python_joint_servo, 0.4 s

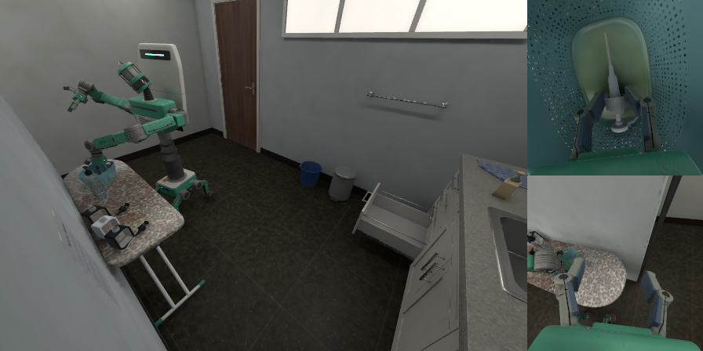R joints 143 83 78 138 86 75 71, 415 -359 1135, 78 16 -60, -5 -95 -31, 86. L joints 91 1 72 75 83 76 106, 554 -9 761, 19 11 -97, 50 -87 0, 32. Torso joints 221. Base. Camera 1067 1492 1560, -74 -35 -57, -44 90 2
right.servo_j([2.503, 1.444, 1.353, 2.406, 1.507, 1.305, 1.235])
right.gripper.move(0.086)
left.servo_j([1.594, 0.025, 1.253, 1.317, 1.446, 1.326, 1.855])
left.gripper.move(0.032)
torso.move(0.221)
base.move(0.000, 0.000, 0.000)

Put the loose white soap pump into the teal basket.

right.servo_j([2.466, 1.406, 1.323, 2.411, 1.469, 1.250, 1.254])
right.gripper.move(0.075)
left.servo_j([1.598, 0.026, 1.255, 1.320, 1.450, 1.330, 1.854])
left.gripper.move(0.049)
